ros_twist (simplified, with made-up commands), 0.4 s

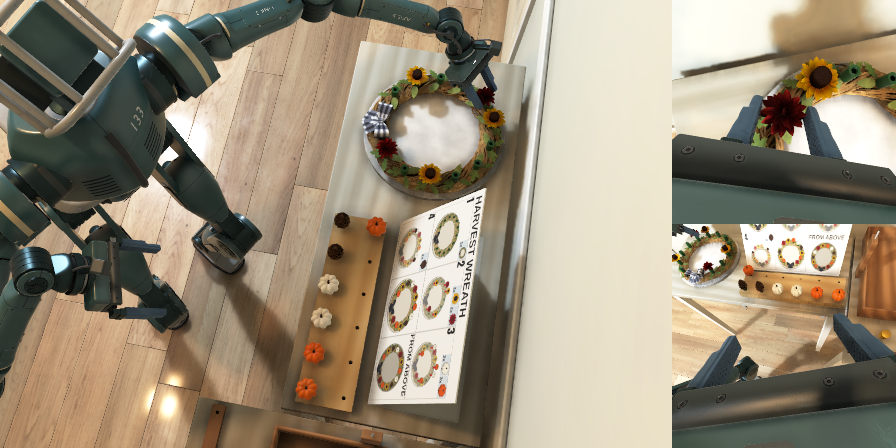R 356 -121 1126, 47 60 -65, 80 -59 3, 110. L 476 723 855, 61 6 -79, 9 -100 0, 50. Base. Camera 854 -151 2336, -26 25 -93, 73 69 -2

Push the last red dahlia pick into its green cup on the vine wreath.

right_twist: {linear: {x: 0.000, y: 0.000, z: 0.000}, angular: {x: 0.00, y: 0.00, z: 0.00}}
right_gripper: {position: 0.110}
left_twist: {linear: {x: 0.001, y: 0.000, z: 0.000}, angular: {x: 0.00, y: -0.01, z: 0.00}}
left_gripper: {position: 0.062}
cmd_vel: {linear: {x: 0.000, y: 0.000}, angular: {z: 0.000}}
